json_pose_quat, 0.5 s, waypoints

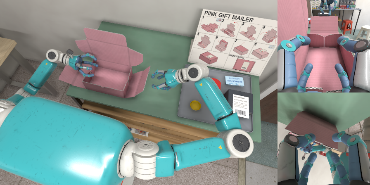R 412 -235 975, -1 73 -69, -94 22 24, 47, tips 0 -30 123, 30 0 123, 0 30 123, -30 0 123. L 425 115 941, 3 -99 -12, -71 -10 70, 71, tips 0 42 123, 42 0 123, 0 -43 123, -43 0 123. Base. Camera -16 -289 1723, 42 15 -90, 29 -96 -2
{"right": {"position": [0.412, -0.235, 0.975], "rotation": [0.225, -0.534, 0.747, 0.324], "gripper": 0.047, "thumb": [0.000, -0.030, 0.123], "index": [0.030, 0.000, 0.123], "middle": [0.000, 0.030, 0.123], "ring": [-0.030, 0.000, 0.123]}, "left": {"position": [0.425, 0.115, 0.941], "rotation": [0.609, 0.694, -0.277, 0.266], "gripper": 0.071, "thumb": [0.000, 0.042, 0.123], "index": [0.042, 0.000, 0.123], "middle": [0.000, -0.043, 0.123], "ring": [-0.043, 0.000, 0.123]}, "base": [0.000, 0.000, 0.000]}

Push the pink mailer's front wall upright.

{"right": {"position": [0.438, -0.201, 0.889], "rotation": [0.180, -0.354, 0.798, 0.453], "thumb": [0.000, -0.030, 0.124], "middle": [0.000, 0.030, 0.124], "ring": [-0.030, 0.000, 0.124]}, "left": {"position": [0.424, 0.115, 0.929], "rotation": [0.618, 0.689, -0.270, 0.265], "gripper": 0.079, "thumb": [0.000, 0.041, 0.123], "middle": [0.000, -0.050, 0.122], "ring": [-0.054, 0.000, 0.122]}}
